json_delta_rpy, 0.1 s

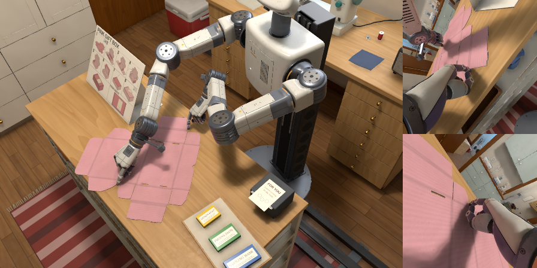R 754 -33 841, 27 -14 -95, 88 44 18, 0, tips 33 78 94, 29 109 122, 5 40 64, -10 38 59, -22 37 54. L 365 -85 857, -4 24 -97, -100 4 6, 0, tips 32 -78 95, 30 -109 122, 5 -40 64, -10 -38 59, -22 -37 55. Base. Camera 815 915 2092, -26 -59 -77, -88 48 -7

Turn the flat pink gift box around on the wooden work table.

{"right": {"position": {"x": -1.1, "y": -0.9, "z": 16.9}}, "left": {"position": {"x": 4.8, "y": 7.9, "z": 11.3}, "rotation": {"roll": -0.1, "pitch": -0.2, "yaw": -0.7}, "index": {"index_x": -0.7, "index_y": -1.3, "index_z": -0.8}}}
